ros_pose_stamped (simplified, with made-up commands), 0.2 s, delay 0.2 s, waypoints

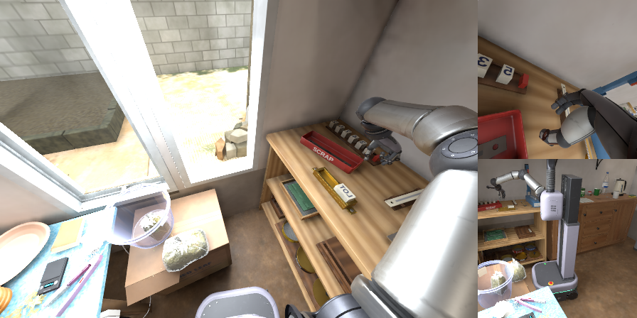R 455 -531 883, -2 -2 -100, -47 -88 3, 38, tips 12 14 104, 20 64 105, 6 65 106, -8 34 55. Base. Head -7 46. Camera 131 -12 1282, 69 -8 -72, -12 -99 0
pose: {position: {x: 0.4552, y: -0.5306, z: 0.8829}, orientation: {x: 0.970, y: -0.244, z: -0.007, w: 0.013}}
gripper: {position: 0.0379}
thumb: {thumb_x: 0.0122, thumb_y: 0.0139, thumb_z: 0.1044}
index: {index_x: 0.0204, index_y: 0.0641, index_z: 0.1055}
middle: {middle_x: 0.0055, middle_y: 0.0647, middle_z: 0.1056}
ring: {ring_x: -0.0083, ring_y: 0.0338, ring_z: 0.0550}
base: {forward: 0.0000, left: 0.0000, turn_left: 0.000}
head: {pan: -0.122, tilt: 0.800}

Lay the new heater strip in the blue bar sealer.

pose: {position: {x: 0.4119, y: -0.5555, z: 0.8829}, orientation: {x: 0.911, y: -0.413, z: -0.009, w: 0.014}}
gripper: {position: 0.0384}
thumb: {thumb_x: 0.0123, thumb_y: 0.0140, thumb_z: 0.1044}
index: {index_x: 0.0204, index_y: 0.0641, index_z: 0.1054}
middle: {middle_x: 0.0055, middle_y: 0.0651, middle_z: 0.1056}
ring: {ring_x: -0.0083, ring_y: 0.0338, ring_z: 0.0547}
head: {pan: -0.136, tilt: 0.797}
